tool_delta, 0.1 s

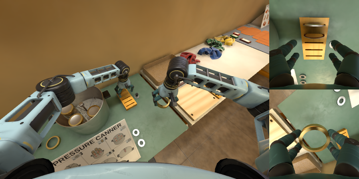R 151 453 264, 0 100 0, -100 0 -3, 59, tips 19 -37 131, 19 39 131, -19 39 131, -19 -38 131. L -72 582 417, -1 100 1, 85 0 53, 79, tips 19 47 131, 19 -48 131, -19 -47 131, -19 47 131. Base. Head 0 53. Camera 684, 0 80 60, 100 0 0

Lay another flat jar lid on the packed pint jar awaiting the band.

R500500500500500500485t499516497i502476495m502476496r502522496 L501500510500500500501t500500500i500500500r500500500 B500500500 E499500
